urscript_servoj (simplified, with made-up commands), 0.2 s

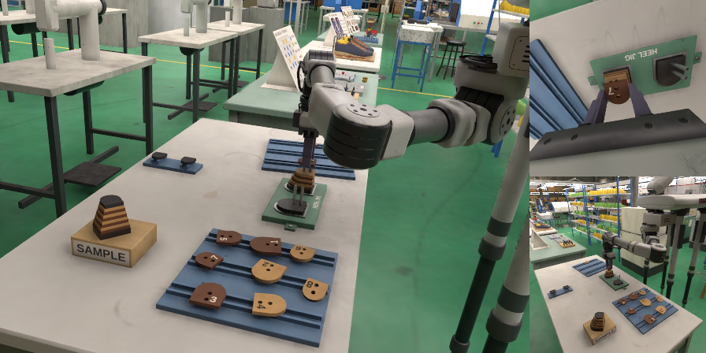R joints -62 89 81 133 84 97 102, 589 -26 97, 0 0 -100, -12 99 0, 39. Torso joints 614. Base. Camera 345 1025 494, 29 -87 -39, -93 -35 8
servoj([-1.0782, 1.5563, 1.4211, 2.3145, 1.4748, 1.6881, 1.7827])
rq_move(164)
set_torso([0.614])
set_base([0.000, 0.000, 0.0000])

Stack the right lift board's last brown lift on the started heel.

servoj([-1.0774, 1.5574, 1.4316, 2.3152, 1.4831, 1.6825, 1.7803])
rq_move(184)
set_torso([0.612])
